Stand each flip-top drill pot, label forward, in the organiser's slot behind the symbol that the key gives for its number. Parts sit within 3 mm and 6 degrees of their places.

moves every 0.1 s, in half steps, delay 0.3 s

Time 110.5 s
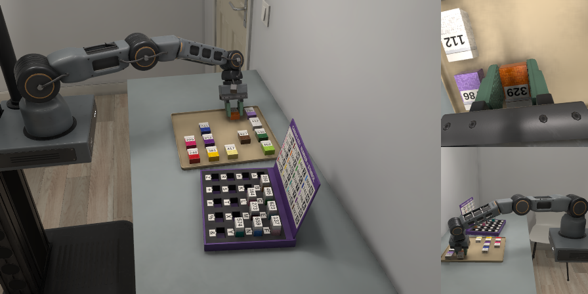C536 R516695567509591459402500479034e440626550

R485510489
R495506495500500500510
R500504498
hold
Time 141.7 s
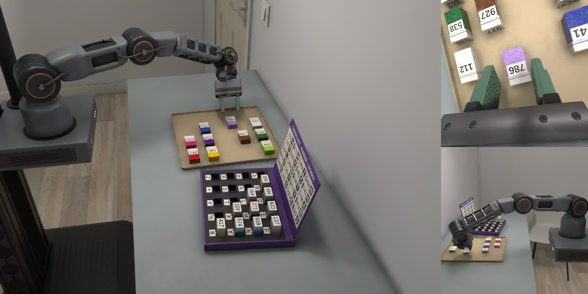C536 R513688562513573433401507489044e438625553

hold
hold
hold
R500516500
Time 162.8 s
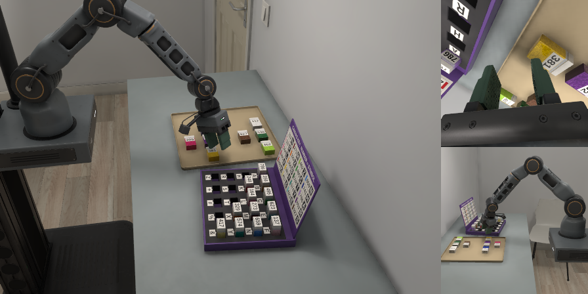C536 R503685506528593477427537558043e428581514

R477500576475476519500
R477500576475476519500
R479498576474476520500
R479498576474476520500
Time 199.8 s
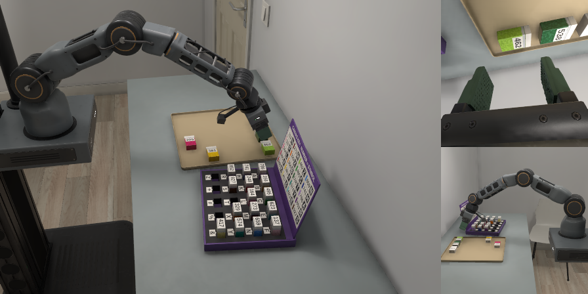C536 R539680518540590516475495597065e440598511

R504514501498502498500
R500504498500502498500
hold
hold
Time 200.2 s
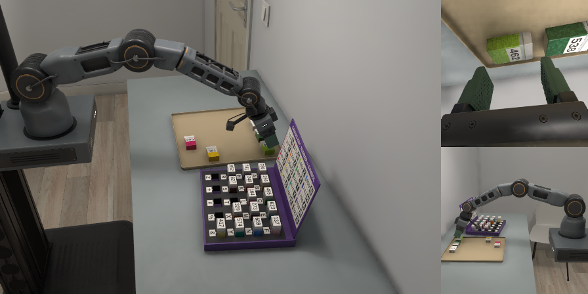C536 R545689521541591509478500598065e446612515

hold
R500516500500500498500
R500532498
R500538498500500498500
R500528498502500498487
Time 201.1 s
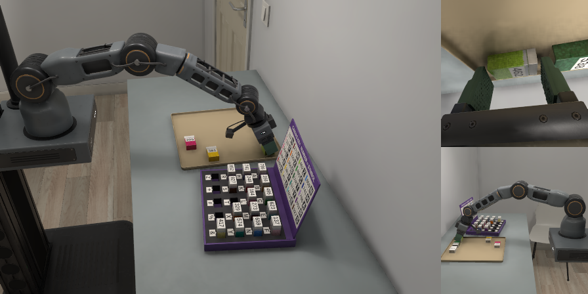C536 R544696521543590509479500598065e446615515

hold
R500496500
R498490500500500500496
R491486498
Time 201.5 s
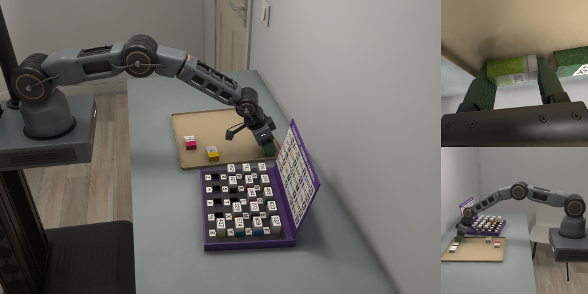C536 R544697521543590509479500598056e447616515

R481484496
R460488492
R439494490500500502500
R424500487
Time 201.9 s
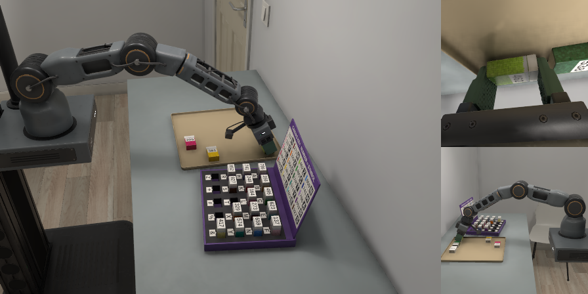C536 R544695521543590509479500598056e446614515

R421504486
R436510489498498502500
R458514493
R479514496
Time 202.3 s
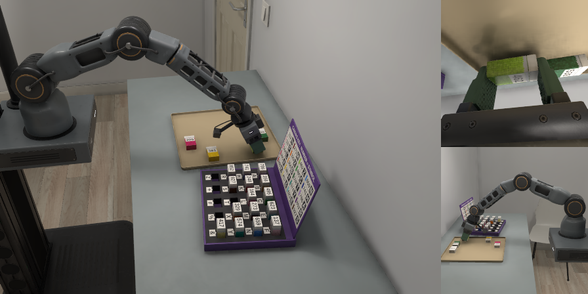C536 R532694519542590509479500598056e442601514

R492508500500500502510
hold
R500502500500500500500
R500500500
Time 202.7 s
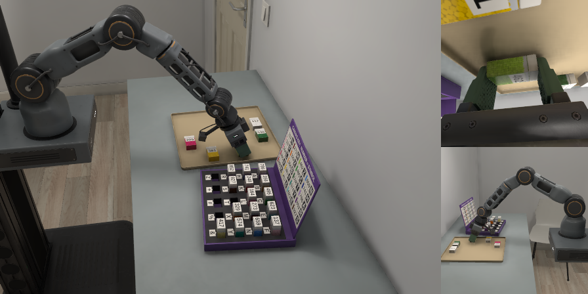C536 R522697517541591509478500598056e439595513

hold
hold
hold
R500494500
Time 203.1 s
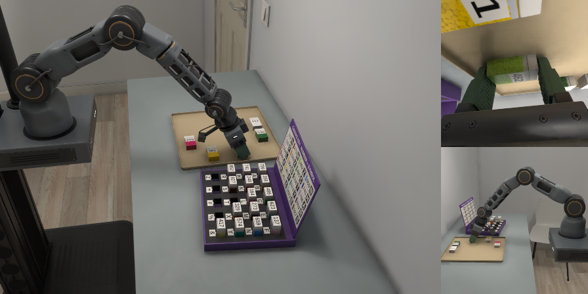C536 R522697517541591509478500598063e439596513

R500488500
R500474500498498500500
R500466500495494503500
R498470500489488508500
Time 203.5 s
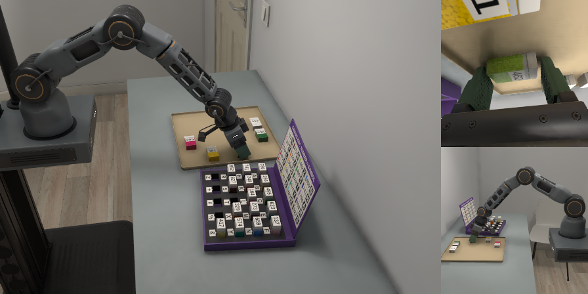C536 R522696517541591509478500598066e438595513

R498480498484480512478
R498492498479476515500
R498498498477472515500
R496502501477472515500
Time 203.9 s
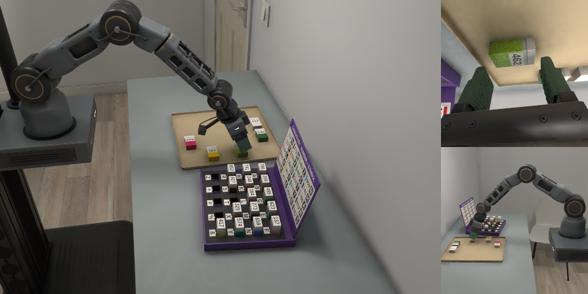C536 R522690517537593506472505596066e437592513

R496500503477472515500
R496500503475472516500
R498500502475472516500
R498500502475472516500
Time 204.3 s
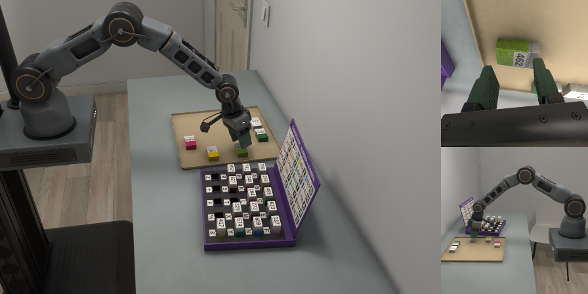C536 R521690517527596497453516587044e438594516

R497500505477472517500
R496500503477472517500
R498498502475472516500
R498498502475472516500
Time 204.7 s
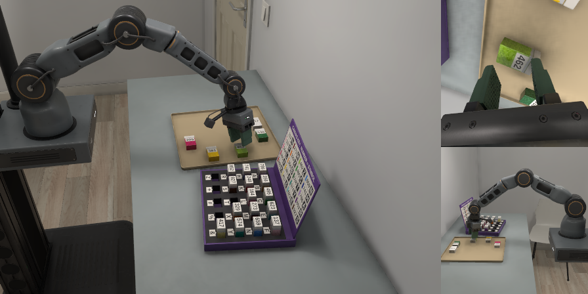C536 R521690518518597483434524571044e440597519

R499498504477472515500
R498500502477472515500
R498498502475472516500
R498498502475472516500
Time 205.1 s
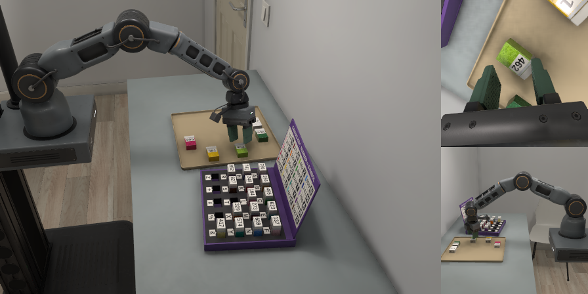C536 R520689518511595469418526551044e441601523

R498498502475472516500
R498498502477472515500
R499498504477472517500
R500496502475472516500
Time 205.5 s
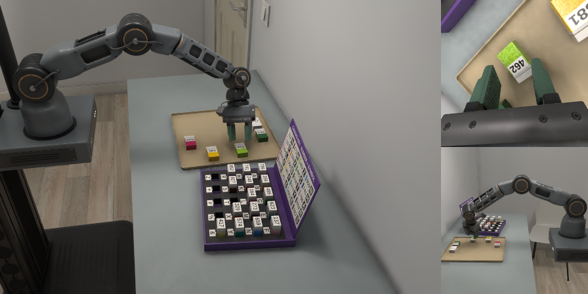C536 R520689519509589455407524528044e442605527

R502496502475470516500
R500498502477472515500
R500498502477472515500
R500498502479474515500
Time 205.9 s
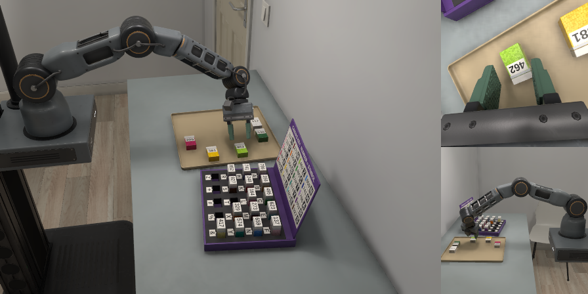C536 R520688519510580441401516505044e443608531

R502498500480478512500
R502498498488486509500
R500498500493492504500
hold
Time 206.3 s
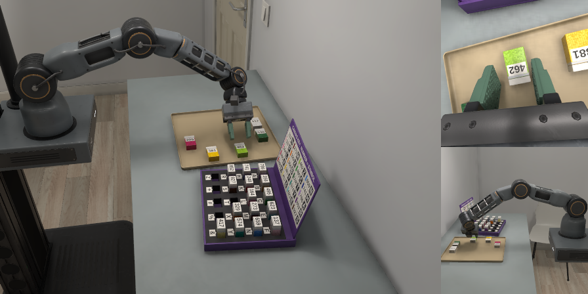C536 R520688520514571431401504484044e443611534

hold
hold
R500518498
R500536498500502502500
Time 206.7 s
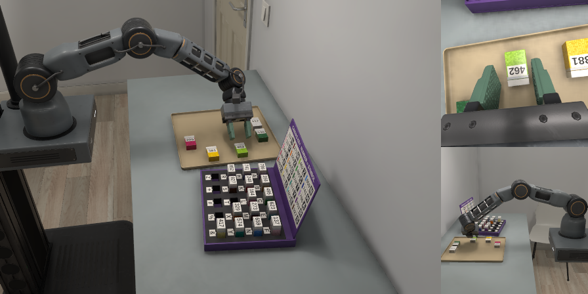C536 R520687520516568428402500478044e442611535

R500542498
R500534498500500500486
R500520498
R500508500502500500500
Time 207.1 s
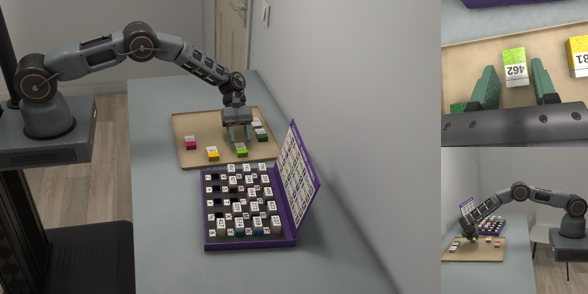C536 R520692519515568428402499479044e443614535

hold
hold
hold
R500496500
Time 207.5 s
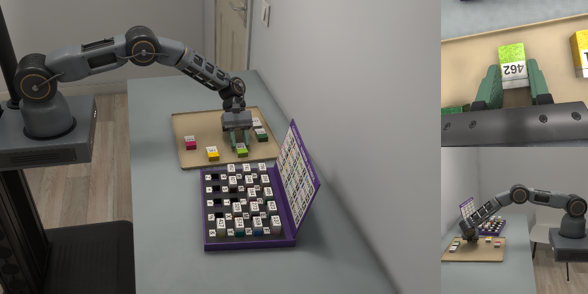C536 R520696519515569429402500479034e444617535

R498488500505502503500
R498476502514506509500
R496466503523510514500
R494470499530512516500
R491480498532514518500
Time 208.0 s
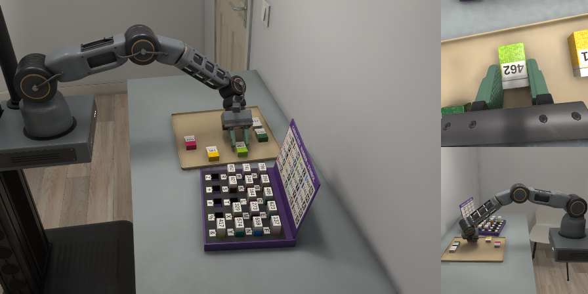C536 R520694519513571430402499480033e444616535

R489488494534514515500
R488492492535514513500
R485490487537514511500
R482488483539516508500
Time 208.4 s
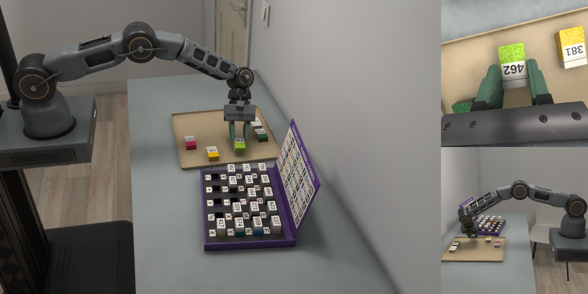C536 R519689519499585447401491488033e444612530

R479486480538516506500
R479484478536516505500
R479486476535518503500
R478486474537520500500
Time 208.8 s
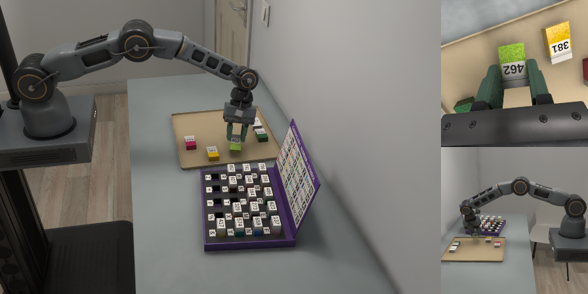C536 R515687517488595472401486495033e444608523

R480486474536520497500
R480486474534520495500
R480488474531522493500
R482488473531524491500
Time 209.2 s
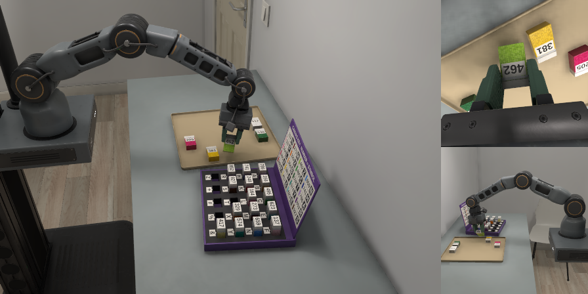C536 R511684511485599500401485504033e442601514

R482488471531526490500
R482488471528526488500
R482490471526528486500
R484492471524528487500
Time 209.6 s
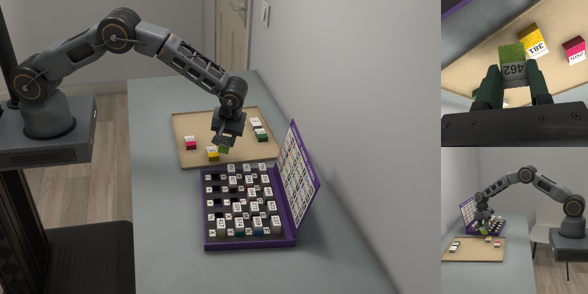C536 R507681506492597525402488517033e437595505

R484494471521530485500
R485494468519532484500
R483494469517534484500
R483496467515534485500
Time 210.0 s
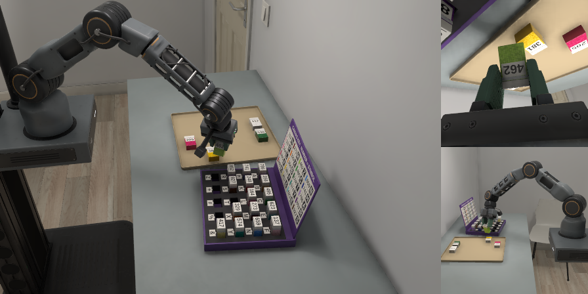C536 R503679500509590542406493535033e432588498

R485496466513534485500
R485498466512536487500
R485500466508538488500
R485500466506538489500
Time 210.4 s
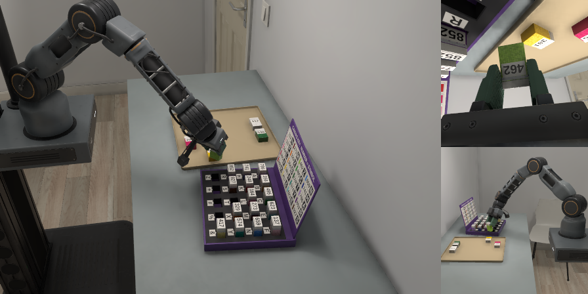C536 R500679493530582548417498556033e426583493

R485502466504538489500
R487502468504538491500
R488502474503540493500
R491502477501540496500
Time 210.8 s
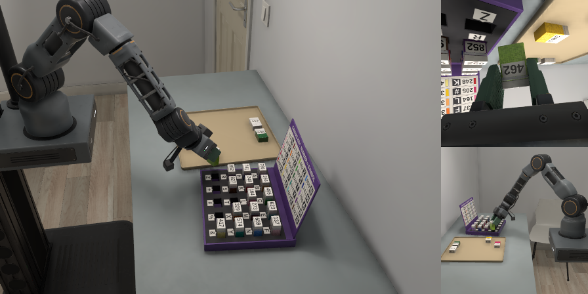C536 R497678486550576542435500576033e421579490

R496506480502540498500
R503510485502540498500
R508514490500540500500
R511516492498538502500
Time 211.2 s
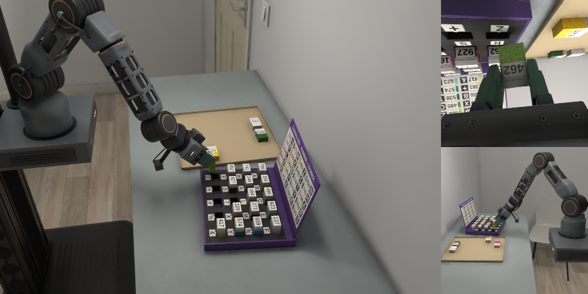C536 R494679480563573527460501592033e417576490

R509514496500528502500
R508508498500518502500
R504504499
R502500500500504500500
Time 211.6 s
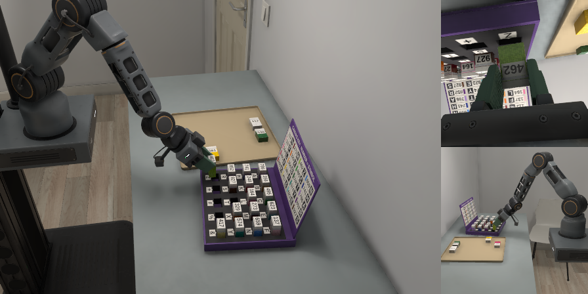C536 R496682478568573509486501599033e418576492

hold
R500498500500500500500
R500500500
hold
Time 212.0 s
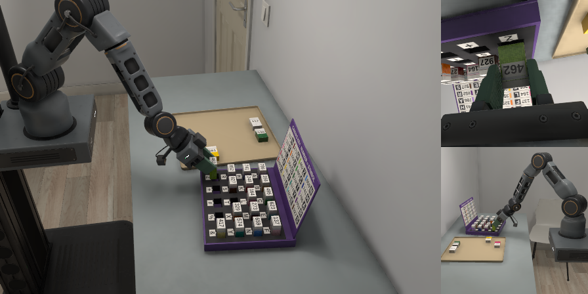C536 R497683478568573505492501600033e419576493

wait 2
R502500500
R506502499502500498500
R508504500
R506506501
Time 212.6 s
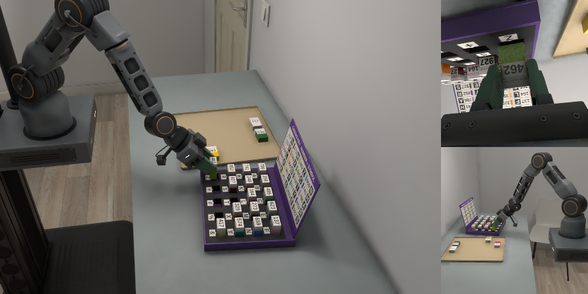C536 R497683478568573505492501600033e419576493

R504508499
R502510500
R502510500
R500510500
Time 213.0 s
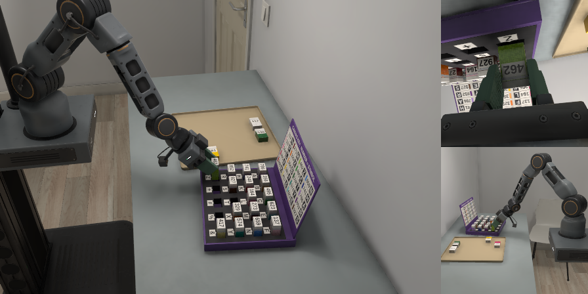C536 R498684478569573505492500600033e420577493

R500512500
R500512500
R500512500
R500510500
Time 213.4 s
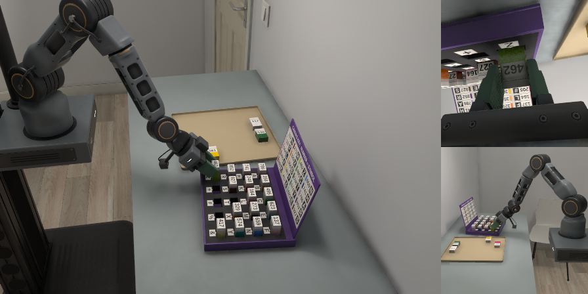C536 R499686478569573505492500600033e422579492

R500512500
R500512500
R498508500
hold
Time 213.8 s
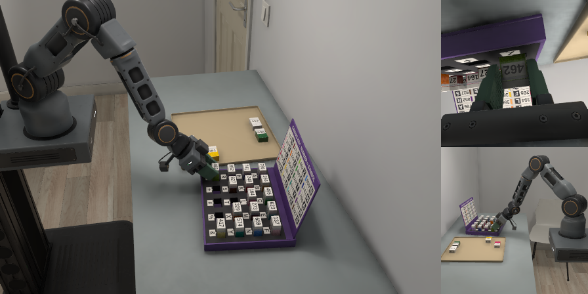C536 R499688478569573505492500600033e423581492

hold
R500500500
R500500500500500500510
hold
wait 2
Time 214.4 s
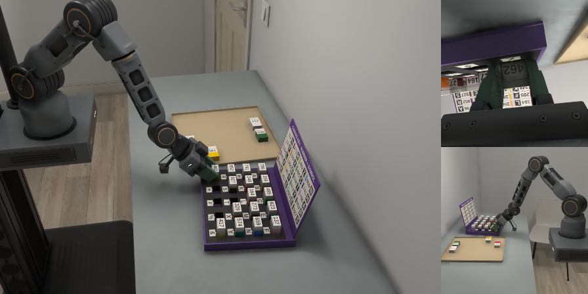C536 R499690478569573505492500600033e424582491

hold
R498496498
R492492500
R484480501502498500500
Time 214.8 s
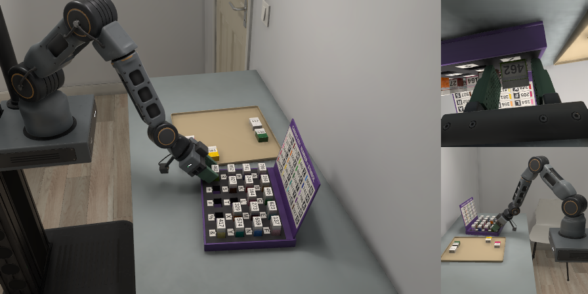C536 R499690478569572505492500600043e424582491

R477468505504498499500
R481458514506496499500
R492450528506492499500
R507444545508488500500
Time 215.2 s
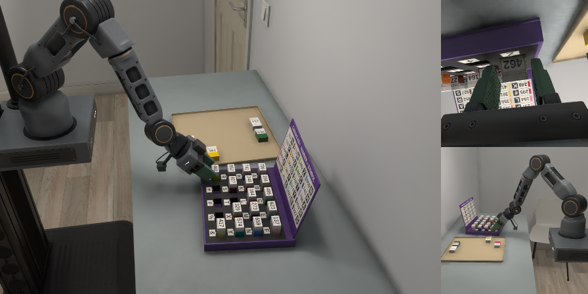C536 R496687478569572507491499600043e422580492

R518442557513486501500
R528444568515484503500
R534450573515482505522
R538458576515480511500
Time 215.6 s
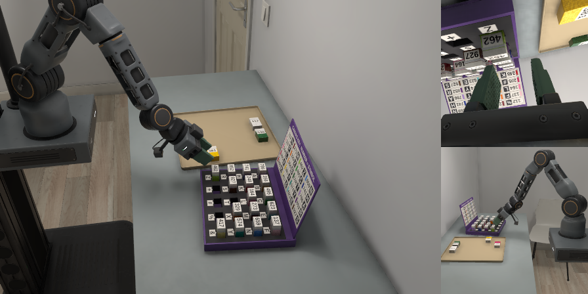C536 R495676485568572515485494599043e416573495

R542470575513480516500
R546482574508482521500
R548494572503484524500
R554506571495488524500
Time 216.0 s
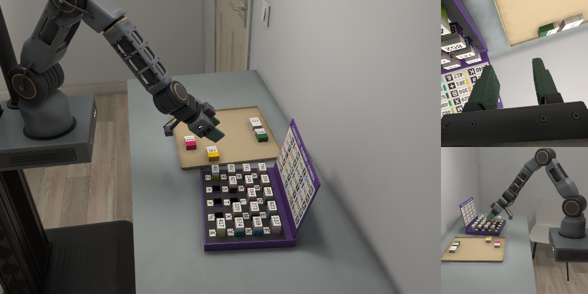C536 R502666500561573531473483595051e414570501

R557518568488492523500
R563530567482500520500
R567538566479506515500
R571548565477510507500
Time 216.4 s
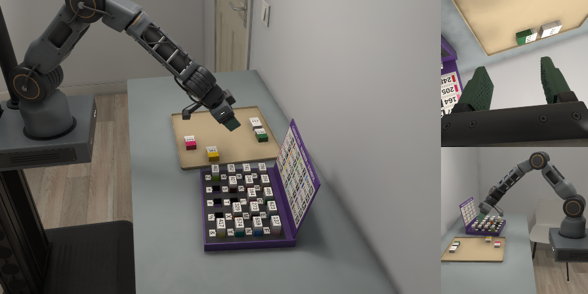C536 R513666516545582536466478592065e421575506

R574556562480510502500
R568560553483510497500
R558558543487510497500
R541550530491508496500
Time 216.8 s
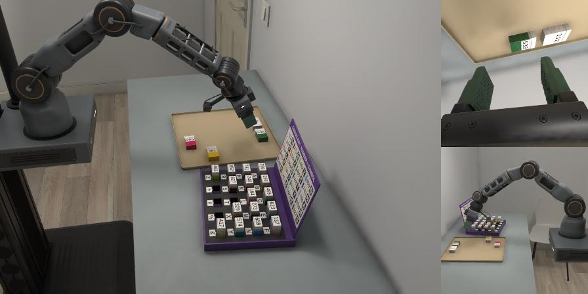C536 R527674529538590521472489595065e433587515

R526544519493506495500
R514530509
R507516503
hold
